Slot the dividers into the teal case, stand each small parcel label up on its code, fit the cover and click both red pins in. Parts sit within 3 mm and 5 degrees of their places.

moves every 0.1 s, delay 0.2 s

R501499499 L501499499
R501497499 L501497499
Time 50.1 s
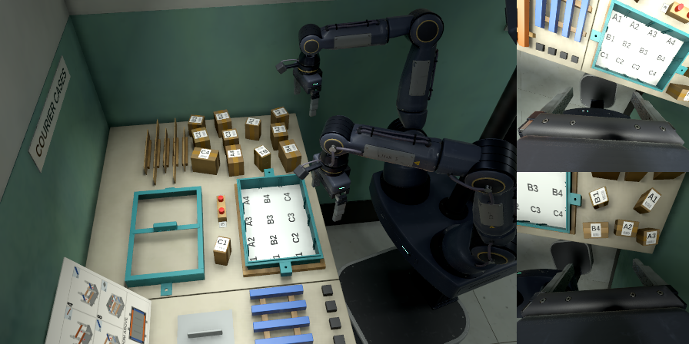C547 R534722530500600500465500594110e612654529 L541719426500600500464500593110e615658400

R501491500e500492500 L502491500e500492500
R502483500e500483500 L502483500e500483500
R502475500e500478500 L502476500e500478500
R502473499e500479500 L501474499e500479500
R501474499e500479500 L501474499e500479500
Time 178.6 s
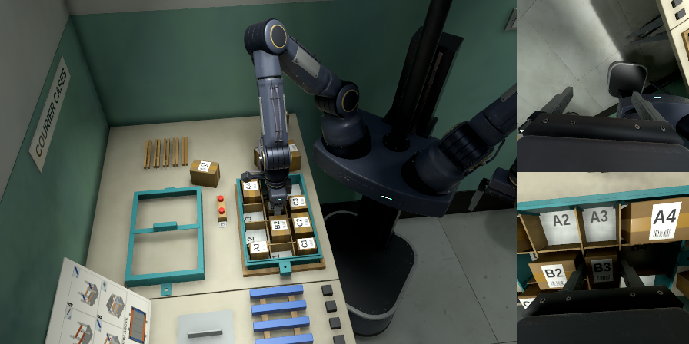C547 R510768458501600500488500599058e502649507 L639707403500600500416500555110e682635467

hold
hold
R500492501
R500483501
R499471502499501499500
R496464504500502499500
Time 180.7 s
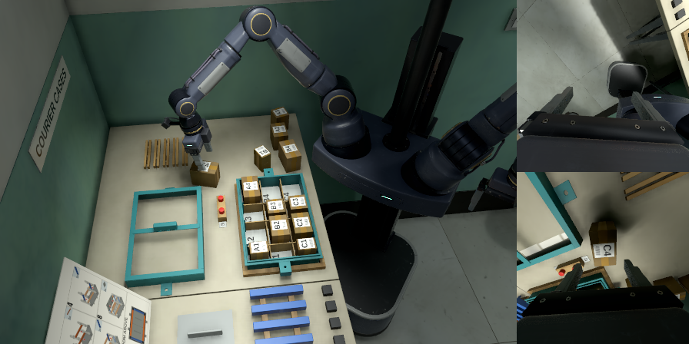C547 R452756499521598495519500598078e495655536 L639707403500600500416500555110e682635467

R500503500
hold
hold
hold
hold
hold
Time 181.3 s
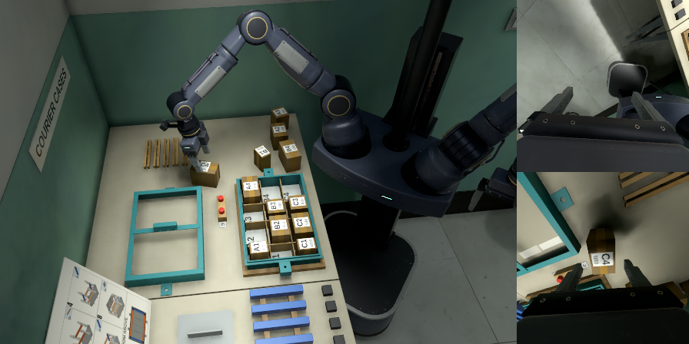C547 R451758499520598496519500598078e494656536 L639707403500600500416500555110e682635467

R502499500
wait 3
R501509500
R502518500
R502522500
R501519500
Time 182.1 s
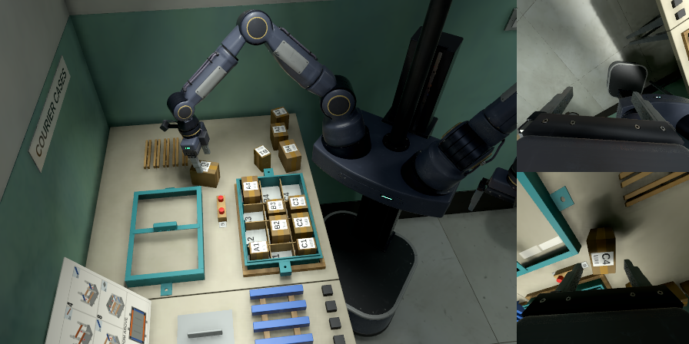C547 R452761499520598496519500598078e493658535 L639707403500600500416500555110e682635467

R501511500
R501503500500501500500
hold
R501499500500500500473
hold
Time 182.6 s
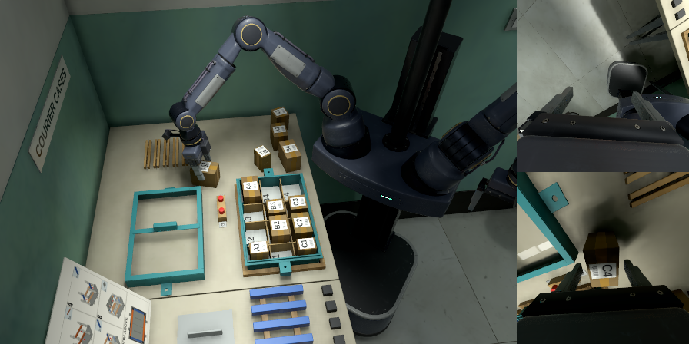C547 R452768499521598496519500598078e491661535 L639707403500600500416500555110e682635467

hold
hold
hold
R501499501500500500496
hold
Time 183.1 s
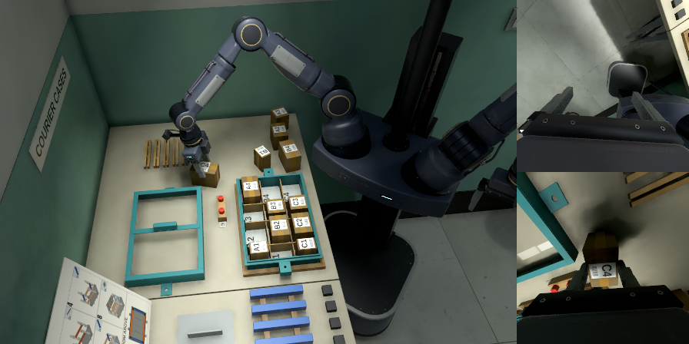C547 R452768499521598496519500598053e491661535 L639707403500600500416500555110e682635467

hold
R501492501
R501482500
R504466499
R510453498500498500500
R525453495500491500500e527471505
R540462492500482500500e529472505
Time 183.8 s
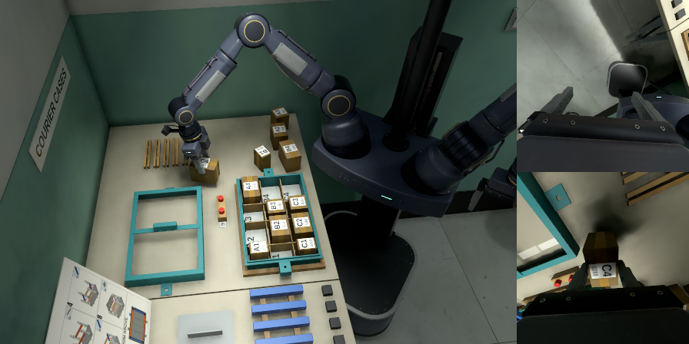C547 R452758499521598496519500598053e496654535 L638707403500600500416500555110e682635467

R547476491500473500500e526477503
R547489490500468500500
R545497490500465499500
R541499491500465499500
R539499492500465500500
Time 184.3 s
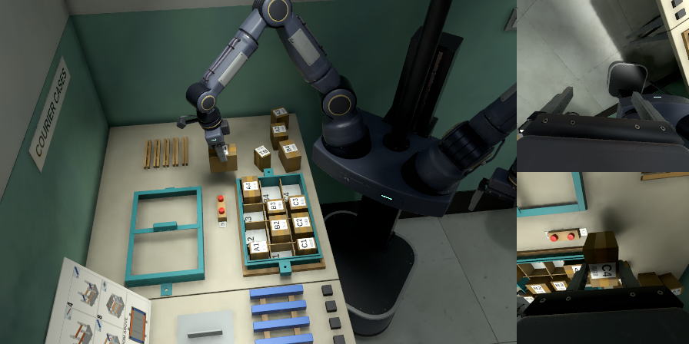C547 R474744494520598505476500597053e509642536 L639707403500600500416500555110e682635467

R538499491500465500500
R537499491500466500500
R538499491500465500500
R538499491500466500500
R540499490500465499500
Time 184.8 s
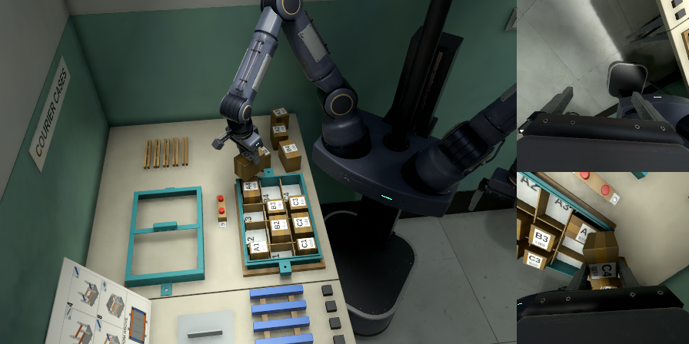C547 R494744489513598516422500563053e515638535 L639707403500600500416500555110e682635467

R543499489500465499500e502499496
R545500489500466500500e498501493
R543506490500471500500
R537512490499479499500
R524516494500489499500
